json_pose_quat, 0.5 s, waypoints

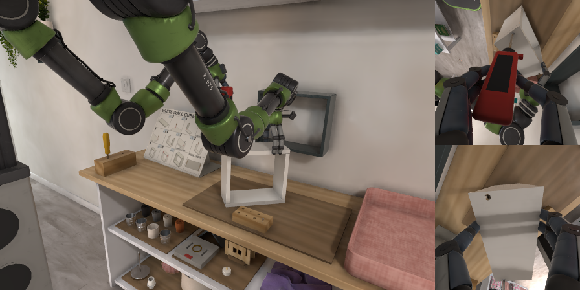R 710 -182 1006, 0 -1 -100, -72 -70 1, 93, tips 0 -54 145, 12 56 146, -12 56 146. L 615 -39 1162, -8 -47 -88, 99 2 -10, 35, tips 0 20 141, 12 -33 148, -12 -31 148. Base. Camera -209 -552 1314, 79 53 -30, 56 -83 1
{"right": {"position": [0.710, -0.182, 1.006], "rotation": [0.004, 0.921, -0.389, 0.000], "gripper": 0.093, "thumb": [0.000, -0.054, 0.145], "index": [0.012, 0.056, 0.146], "middle": [-0.012, 0.056, 0.146]}, "left": {"position": [0.615, -0.039, 1.162], "rotation": [0.138, 0.670, 0.700, -0.205], "gripper": 0.035, "thumb": [0.000, 0.020, 0.141], "index": [0.012, -0.033, 0.148], "middle": [-0.012, -0.031, 0.148]}, "base": [0.000, 0.000, 0.000]}

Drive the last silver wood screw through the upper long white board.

{"right": {"position": [0.711, -0.182, 1.006], "rotation": [0.006, 0.920, -0.391, -0.001], "gripper": 0.078, "thumb": [0.000, -0.012, 0.138], "index": [0.012, 0.020, 0.143], "middle": [-0.012, 0.020, 0.143]}, "left": {"position": [0.614, -0.040, 1.151], "rotation": [0.131, 0.675, 0.697, -0.204], "gripper": 0.020, "thumb": [0.000, -0.009, 0.128], "index": [0.012, 0.002, 0.135], "middle": [-0.012, 0.003, 0.135]}}
